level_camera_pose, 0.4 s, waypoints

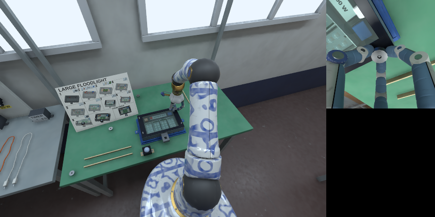R 85 724 603, 1 100 0, 70 0 71, 20, tips 0 -21 146, 15 9 146, -13 8 146. Base. Camera 1605, 0 77 64, 100 0 0
R521681401501600500570500571020t500500500i500500500m500500500 B500500500

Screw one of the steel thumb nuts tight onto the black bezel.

R521680401501600500599499485005t500510495i491489494m512491493
